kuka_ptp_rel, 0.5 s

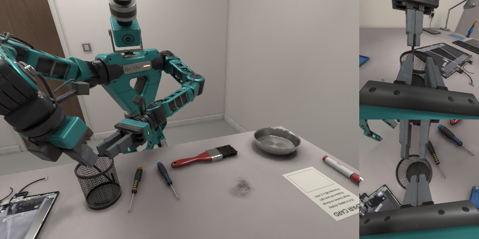R joints -53 128 35 62 -37 95 -121, 462 -411 140, -21 39 -90, 89 45 -2, 5. L joints 73 -14 -93 67 -27 -4 -78, 431 -356 120, 21 -97 -8, -98 -21 0, 27. Torso joints 140. Camera 846 -504 369, -64 65 -41, 73 68 -7

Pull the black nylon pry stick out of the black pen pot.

R: PTP_REL {A1 7.42, A2 -7.51, A3 -3.78, A4 9.18, A5 -0.97, A6 -6.90, A7 14.36}
R: GRIP(0.0)
